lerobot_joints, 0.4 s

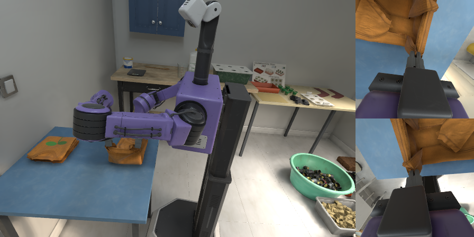R joints 58 9 105 120 -74 -131 140, 298 86 940, 8 16 -98, 14 -98 -15, 2. L joints 103 32 70 106 -47 -102 -69, 433 107 940, -13 13 -98, -14 98 15, 4. Torso joints 764. Base. Camera 59 788 1507, 8 -87 -49, -99 -14 9
{"right_j1.pos": 57.5, "right_j2.pos": 8.5, "right_j3.pos": 104.6, "right_j4.pos": 119.8, "right_j5.pos": -74.2, "right_j6.pos": -131.1, "right_j7.pos": 140.0, "right_grip.pos": 2, "left_j1.pos": 102.8, "left_j2.pos": 32.1, "left_j3.pos": 70.5, "left_j4.pos": 106.0, "left_j5.pos": -46.5, "left_j6.pos": -102.0, "left_j7.pos": -69.2, "left_grip.pos": 4, "t1.pos": 764.0, "forward.pos": 0.0, "left.pos": 0.0, "turn_left.pos": 0.0}

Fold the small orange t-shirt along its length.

{"right_j1.pos": 54.6, "right_j2.pos": 16.3, "right_j3.pos": 108.7, "right_j4.pos": 126.8, "right_j5.pos": -74.3, "right_j6.pos": -129.9, "right_j7.pos": 136.7, "right_grip.pos": 0, "left_j1.pos": 103.7, "left_j2.pos": 23.5, "left_j3.pos": 70.2, "left_j4.pos": 100.0, "left_j5.pos": -42.3, "left_j6.pos": -104.7, "left_j7.pos": -66.0, "left_grip.pos": 6, "t1.pos": 763.5, "forward.pos": 0.0, "left.pos": 0.0, "turn_left.pos": 0.0}
